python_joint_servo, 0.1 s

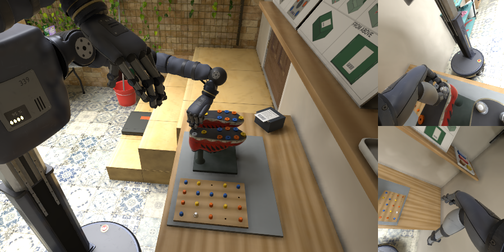R joints 120 10 -78 101 -95 102 -91, 439 55 612, 0 0 -100, 100 0 0, 96, tips 15 -12 123, 21 106 124, 4 106 125, -13 107 122, -28 104 102. L joints 13 66 -14 80 100 -101 -111, 378 469 220, 0 0 -100, 35 94 0, 4, tips 16 -33 125, 16 -60 126, 7 -45 63, -10 -43 56, -22 -41 51. Torso joints 874. Base. Camera 718 -269 843, -35 71 -61, 89 45 0
right.servo_j([2.092, 0.176, -1.353, 1.755, -1.658, 1.785, -1.586])
right.gripper.move(0.096)
right.move_thumb(0.015, -0.012, 0.123)
right.move_index(0.021, 0.106, 0.124)
right.move_middle(0.004, 0.106, 0.125)
right.move_ring(-0.013, 0.107, 0.122)
right.move_little(-0.028, 0.104, 0.102)
left.servo_j([0.228, 1.146, -0.239, 1.403, 1.752, -1.768, -1.946])
left.gripper.move(0.004)
left.move_thumb(0.016, -0.033, 0.125)
left.move_index(0.016, -0.060, 0.126)
left.move_middle(0.007, -0.045, 0.063)
left.move_ring(-0.010, -0.043, 0.056)
left.move_little(-0.022, -0.041, 0.051)
torso.move(0.874)
base.move(0.000, 0.000, 0.000)

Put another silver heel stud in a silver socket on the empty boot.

right.servo_j([2.093, 0.179, -1.351, 1.759, -1.656, 1.786, -1.584])
left.servo_j([0.222, 1.152, -0.233, 1.412, 1.757, -1.769, -1.940])
left.gripper.move(0.000)
left.move_thumb(0.016, -0.044, 0.121)
left.move_index(0.018, -0.049, 0.122)
left.move_ring(-0.010, -0.043, 0.057)
